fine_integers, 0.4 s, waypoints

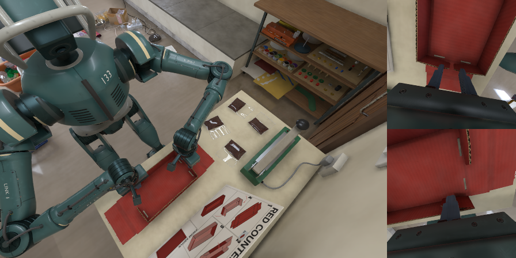R 345 -78 44, -1 -1 -100, -2 -100 1, 0. L 410 132 62, 2 0 -100, -100 3 -2, 37. Base. Camera 597 -31 779, -34 36 -87, 69 73 3
34539,-7808,4360,31310,-308,-135,0,40959,13234,6249,-21764,22412,-172,3700,0,0,0

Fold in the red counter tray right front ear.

35651,-8775,4295,31337,-293,-208,0,40871,13265,5377,-21803,22460,-62,3920,-8,13,4
